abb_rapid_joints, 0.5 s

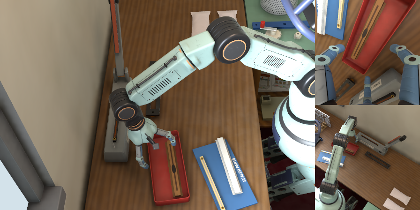R joints -23 35 73 -1 77 14, 466 215 92, -27 -5 -96, 95 16 -27, 118, tips 0 -68 147, 58 33 147, -58 33 147. Torso joints 165. Base. Camera 287 1017 1317, 12 -62 -77, -99 -9 -8
MoveAbsJ [-22.9,35.3,73.1,-1.2,76.9,14.0], vmax, fine, tool0;
g_MoveTo 118.1;
Set_thumb [0.0,-67.6,146.6];
Set_index [58.3,33.3,147.0];
Set_middle [-57.6,33.2,146.8];
Set_torso [164.9];
Set_base [0.0,0.0,0.0];

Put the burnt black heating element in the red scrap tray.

MoveAbsJ [-20.3,35.1,70.8,-2.0,75.4,13.2], vmax, fine, tool0;
g_MoveTo 84.7;
Set_thumb [0.0,-54.7,146.8];
Set_index [40.5,23.4,147.0];
Set_middle [-39.0,22.4,146.3];
